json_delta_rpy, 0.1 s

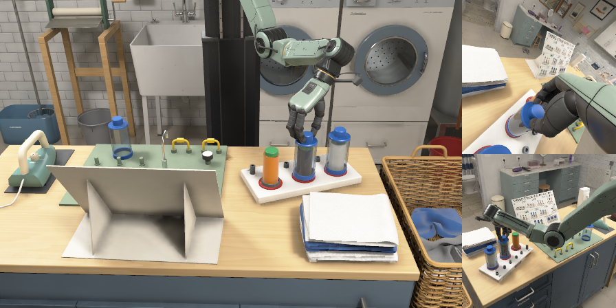R 679 190 1047, 1 1 -100, 47 -88 0, 30, tips 18 31 149, 31 80 149, 8 79 150, -13 51 67. Camera 1926 -94 1725, -86 3 -51, 5 100 -2

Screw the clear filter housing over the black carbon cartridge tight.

{"arm": {"rotation": {"roll": 0.2, "pitch": -0.1, "yaw": -7.0}, "grip": 0.13}}
